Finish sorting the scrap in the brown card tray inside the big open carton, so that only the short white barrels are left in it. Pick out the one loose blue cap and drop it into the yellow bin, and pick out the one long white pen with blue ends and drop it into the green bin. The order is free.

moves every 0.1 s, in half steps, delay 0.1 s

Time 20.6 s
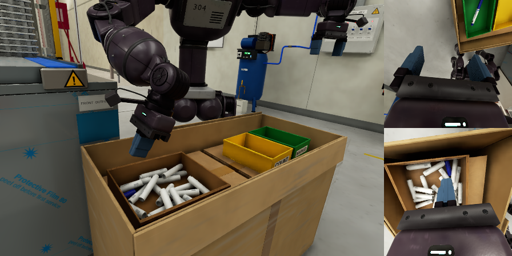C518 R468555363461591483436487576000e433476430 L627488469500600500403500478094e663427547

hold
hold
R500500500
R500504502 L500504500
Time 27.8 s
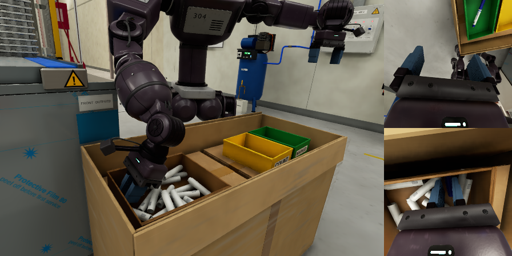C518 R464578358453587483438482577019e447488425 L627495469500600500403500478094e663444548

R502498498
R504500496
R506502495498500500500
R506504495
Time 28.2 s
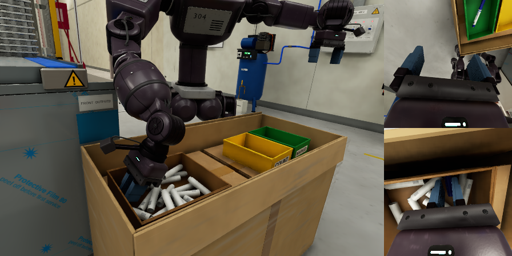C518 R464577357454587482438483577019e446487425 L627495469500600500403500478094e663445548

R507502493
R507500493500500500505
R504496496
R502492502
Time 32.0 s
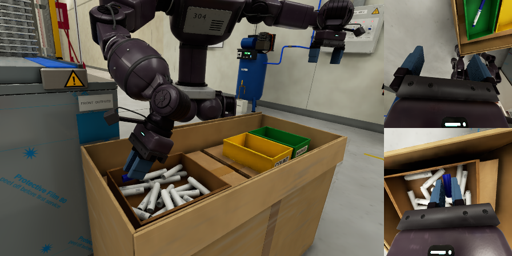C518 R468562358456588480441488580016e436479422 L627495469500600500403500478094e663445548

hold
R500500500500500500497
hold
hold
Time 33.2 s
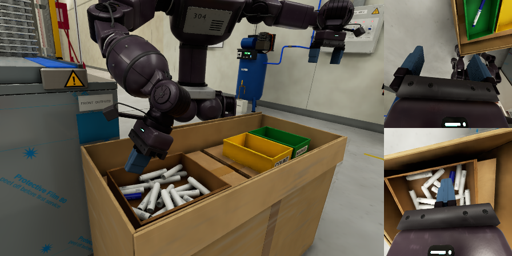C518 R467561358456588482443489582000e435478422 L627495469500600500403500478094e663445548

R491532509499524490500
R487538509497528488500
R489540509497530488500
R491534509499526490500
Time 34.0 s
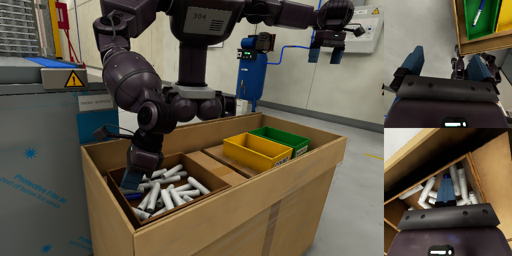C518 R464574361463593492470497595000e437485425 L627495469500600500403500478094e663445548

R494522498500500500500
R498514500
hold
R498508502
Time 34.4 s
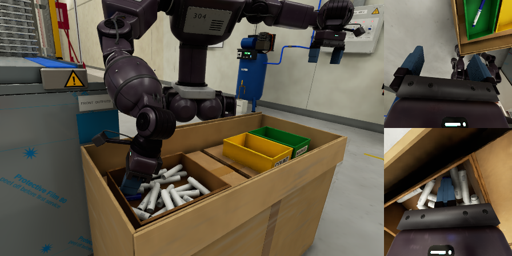C518 R463577361464593491470497595000e440487426 L627495469500600500403500478094e663444548

R498508502
hold
hold
hold
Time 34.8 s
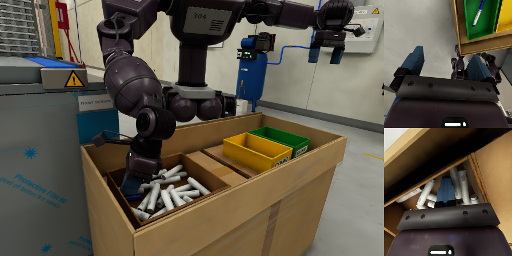C518 R463577361464593491470497595000e440487426 L627495469500600500403500478094e663444548

R500504494
R503504488
R503504484
R503502484
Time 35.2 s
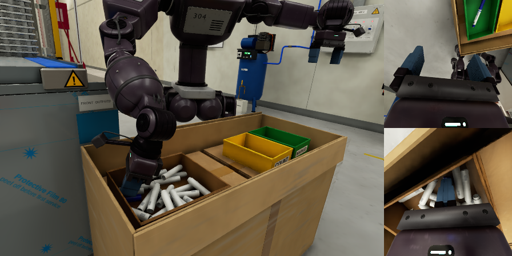C518 R464577359464593491470497595000e442487426 L627495469500600500403500478094e663445548

R505496486
R507488491500500500523
R512474501498500498500
R515466507495500494500
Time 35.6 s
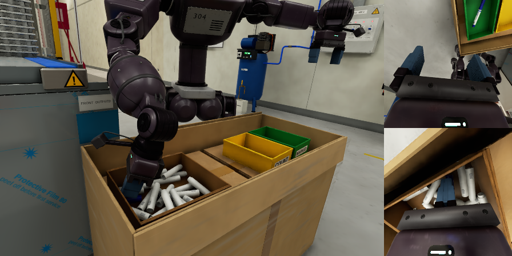C518 R465576357464593492470497595000e445487425 L627495469500600500403500478094e663445548

R517474511493502491500
R515490513495502492500
R509498509497500494500
hold
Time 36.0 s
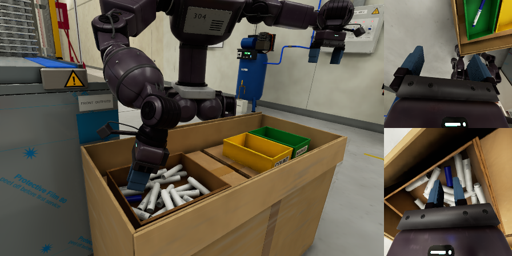C518 R468571360469594488471503596023e437484425 L627495469500600500403500478094e663445548

hold
hold
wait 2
R494516498504502500500
R490532495508504501500
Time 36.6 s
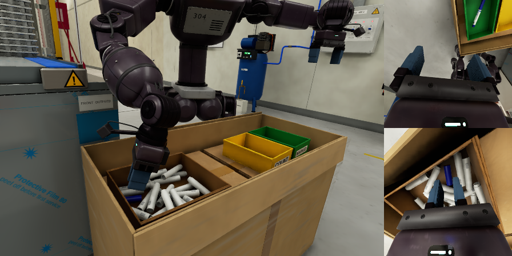C518 R469571360470594487471503596023e436484425 L627495469500600500403500478094e663445548

R488538497508504501500
R490532497
R492526497502500500500
R494524500
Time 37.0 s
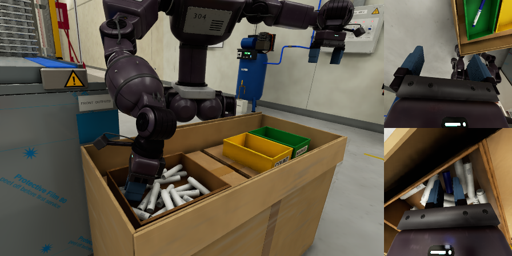C518 R466578359469595492473499596023e443488426 L627495469500600500403500478094e663445548

R496514500
hold
hold
R498508502
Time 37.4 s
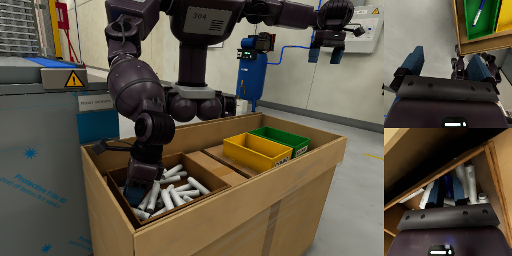C518 R466580359469595492473499596023e445489426 L627495469500600500403500478094e663444548

hold
hold
hold
R498508502502500500496
R498504502502500502500
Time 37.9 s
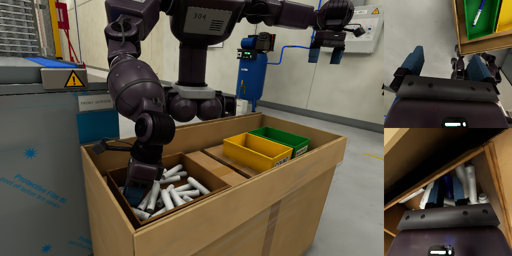C518 R466580358469595492473499596023e445489426 L627495469500600500403500478094e663444548

R496500502502500504500
R496500500502500504500
R498498498500500504500
R500502500
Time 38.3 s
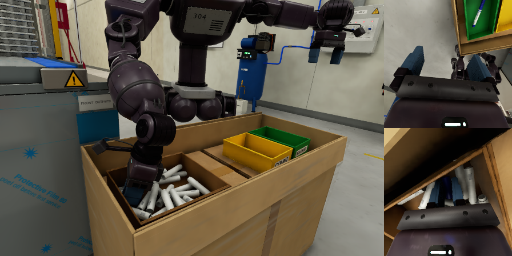C518 R465580359466594492473498596019e446489426 L627495469500600500403500478094e663445548

R500506500
hold
hold
hold
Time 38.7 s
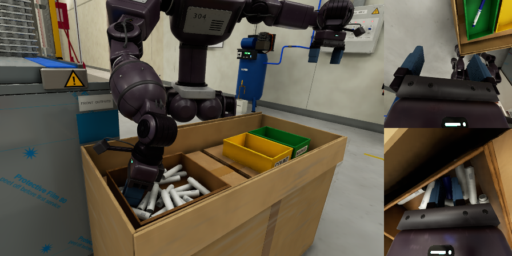C518 R465580358465593491473499596019e447489426 L627495469500600500403500478094e663445548

R498504502
hold
R498502500500500500497
hold
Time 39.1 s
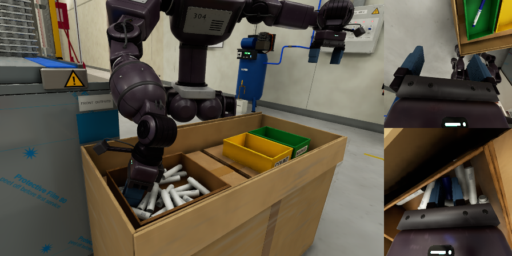C518 R465581359465593492473498596019e447489426 L627495469500600500403500478094e663445548

hold
R500500500500500500496
R500500500500500500497
hold
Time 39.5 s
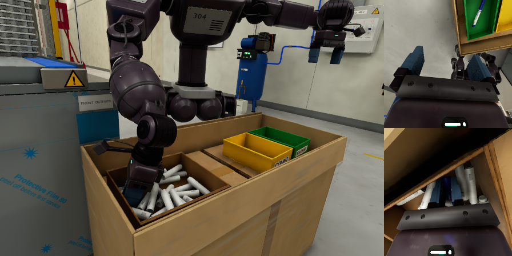C518 R465581359465593491473499596015e447489426 L627495469500600500403500478094e663445548

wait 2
R502488500
R504472500
R504456500
R504448502
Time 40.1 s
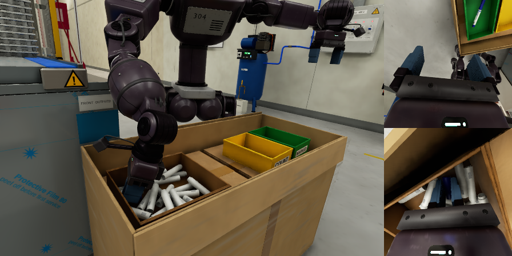C518 R465578358465593491473499596015e444488425 L627495469500600500403500478094e663445548

R502442502
R502438500
R500448500
R500464500
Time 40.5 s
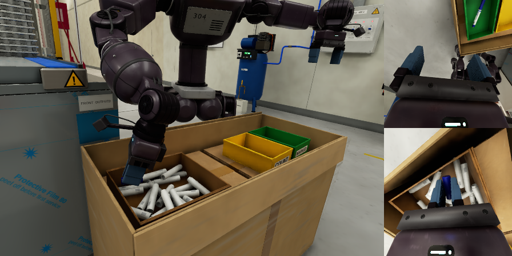C518 R466566359465593491473499596015e435481423 L627495469500600500403500478094e663445548

R500482500
R502494500
hold
hold
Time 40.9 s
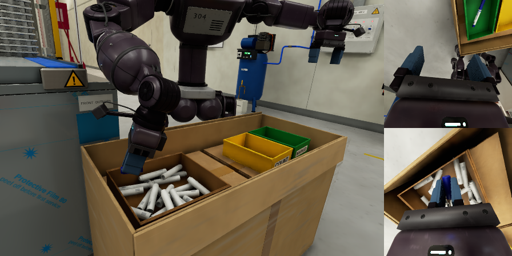C518 R466561359465593491473499596015e432479423 L627495469500600500403500478094e663445548

hold
R511488509500498498500
R526476520500496498500
R547466534500492496500
R568466548500490494500
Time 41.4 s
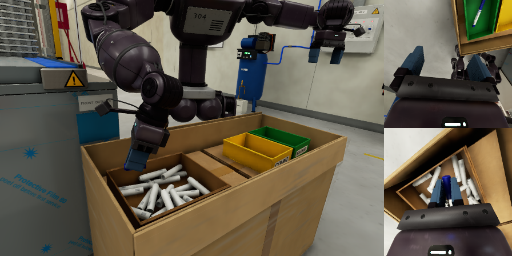C518 R469558361466594491471499596015e431478423 L627495469500600500403500478094e663445548

R582476557500490494500
R587488561500488494500
R589496564501488492500
R589500564501488492500
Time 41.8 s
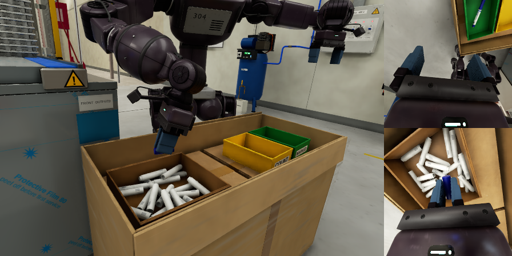C518 R485553372471595489464500593015e431477422 L627495469500600500403500478094e663444548

R591502566501488492500e534526505
R591502566500490494500
R589500564500490494500
R589498564501488492500
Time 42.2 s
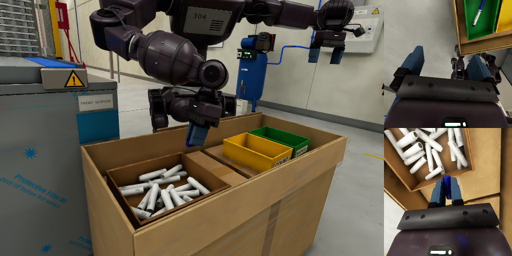C518 R504553386477596487456502590015e438482423 L627495469500600500403500478094e663445548

R589500564501488492500
R591502566501488492500
R591502564501490492500
R589500564499490494500
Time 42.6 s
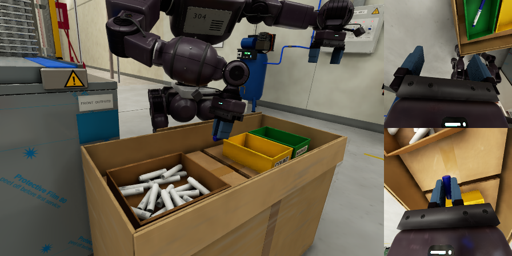C518 R524553400484598485449505586015e449486424 L627495469500600500403500478094e663445548

R589500564499488494500
R591502566501488492500
R589508564501488492500
R583520561501488492500
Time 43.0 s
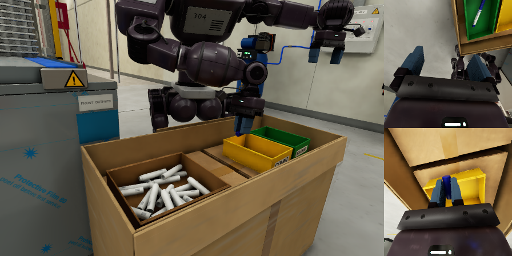C518 R543553414490598484442508581015e463490427 L627495469500600500403500478094e663445548

R566544548500492494500
R546568532500496496500
R523582516
R508584505
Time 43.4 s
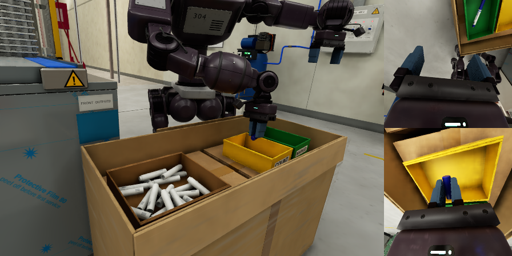C518 R558562424495599484437510577015e476495433 L627495469500600500403500478094e663445548

R500572500
R500552500500500500521
R500526500
hold
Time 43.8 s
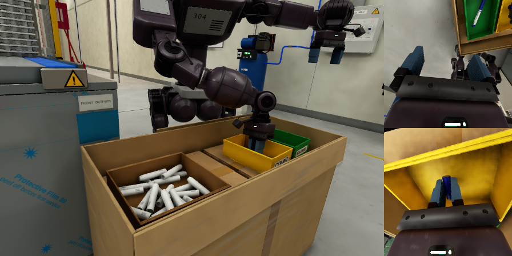C518 R559577425495599483437510577015e480499438 L627495469500600500403500478094e663445548

hold
hold
hold
hold
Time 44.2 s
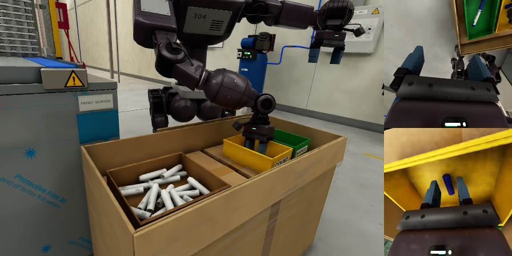C518 R559578425496599483437510577036e480500439 L627495469500600500403500478094e663445548

hold
R500482500
R500458500500500500505e487492487
R500430498e482484478
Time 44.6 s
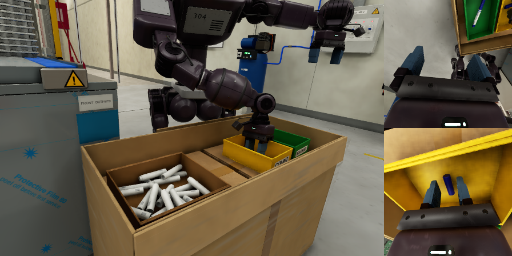C518 R559577425496599483437510577036e480500438 L627495469500600500403500478094e663445548

R500412500500500500528
R500398498
R498394500500500500538
R500396500
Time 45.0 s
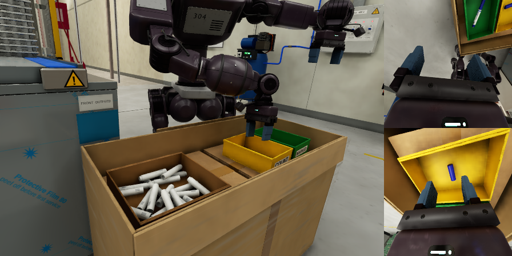C518 R559559425496598483437511577061e476494433 L627495469500600500403500478094e663445548

R500404500500500502519
R500424500
R500448500
R500474500
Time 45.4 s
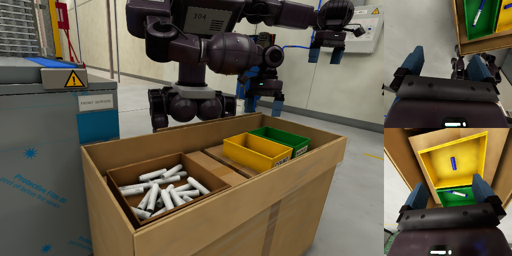C518 R559539425496598483437511577094e474487427 L627495469500600500403500478094e663445548

hold
hold
hold
hold
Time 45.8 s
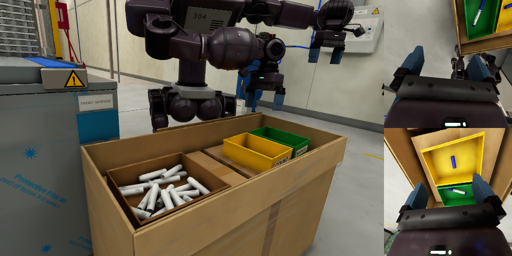C518 R559536425495598483437510577094e474485426 L627495469500600500403500478094e663445548

hold
hold
hold
hold
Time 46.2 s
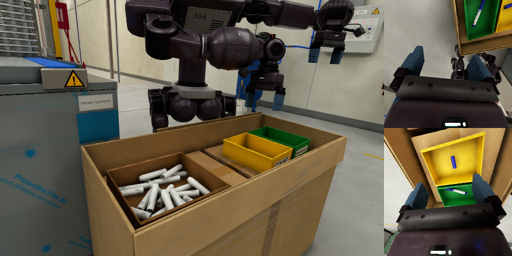C518 R559536425495598483437510577094e474485426 L627495469500600500403500478094e663445548

hold
hold
hold
hold
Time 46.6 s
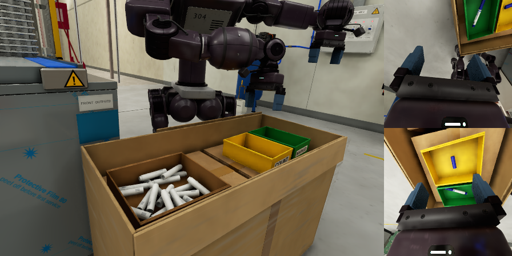C518 R559536425495598483437510577094e474485426 L627495469500600500403500478094e663445548

done
